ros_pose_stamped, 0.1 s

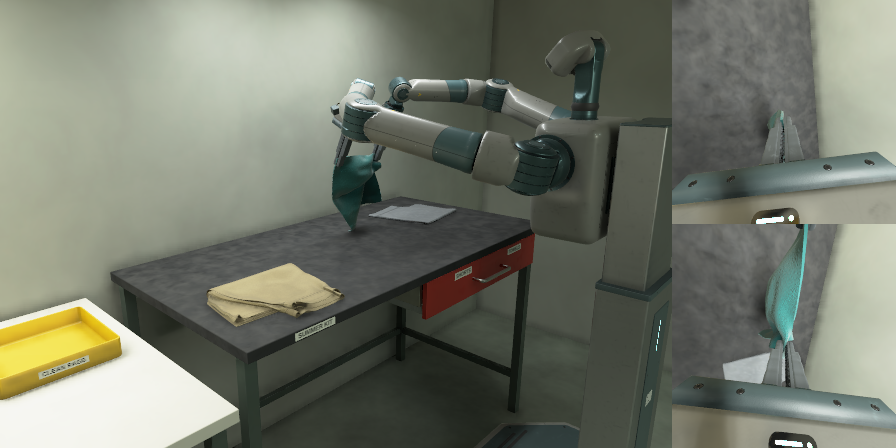R 803 -53 1145, 42 0 -91, 91 0 42, 6. L 805 138 1146, 42 0 -91, 91 0 42, 3. Base. Camera -485 1417 1432, 69 -67 -27, -70 -71 -2
right_pose: {position: {x: 0.8034, y: -0.0534, z: 1.1454}, orientation: {x: 0.690, y: 0.692, z: 0.150, w: 0.152}}
right_gripper: {position: 0.0061}
left_pose: {position: {x: 0.8055, y: 0.1380, z: 1.1459}, orientation: {x: 0.690, y: 0.691, z: 0.152, w: 0.152}}
left_gripper: {position: 0.0031}
base: {forward: 0.0000, left: 0.0000, turn_left: 0.000}

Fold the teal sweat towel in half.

right_pose: {position: {x: 0.7683, y: -0.0539, z: 1.0950}, orientation: {x: 0.692, y: 0.693, z: 0.143, w: 0.143}}
right_gripper: {position: 0.0067}
left_pose: {position: {x: 0.7697, y: 0.1378, z: 1.0949}, orientation: {x: 0.692, y: 0.694, z: 0.142, w: 0.144}}
left_gripper: {position: 0.0000}
